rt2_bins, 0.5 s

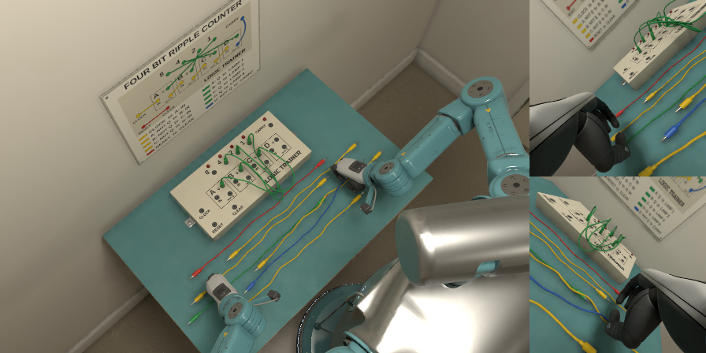R 374 -167 76, 0 0 -100, 100 0 0, 5, tips 18 33 107, 18 61 108, 7 43 75. L 376 274 77, 0 0 -100, -100 -1 0, 4, tips 18 -33 107, 18 -61 108, 6 -43 74. Base. Camera 151 345 1387, 27 -26 -93, -69 -73 0

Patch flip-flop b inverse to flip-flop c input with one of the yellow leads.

0 95 127 79 127 125 128 242 128 128 128 128 128 128 128 128 128 94 129 80 129 124 124 244 128 128 128 128 128 128 128 128 128 128 128 128
